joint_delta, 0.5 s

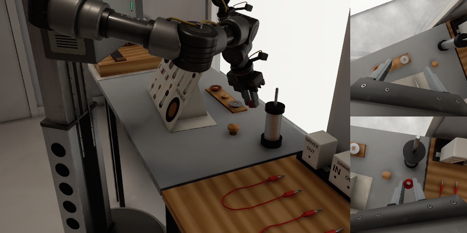R joints 77 0 -88 80 -71 -23 -78, 546 72 181, 24 25 -94, 87 -48 9, 23. L joints 109 57 -118 137 -71 -21 -9, 440 354 268, 34 3 -94, 9 -100 0, 84. Torso joints 878. Base. Camera 689 -1084 748, -30 83 -47, 95 32 -2

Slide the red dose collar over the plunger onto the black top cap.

R598364500167499688367477 L501501500500500501500500 B500500500
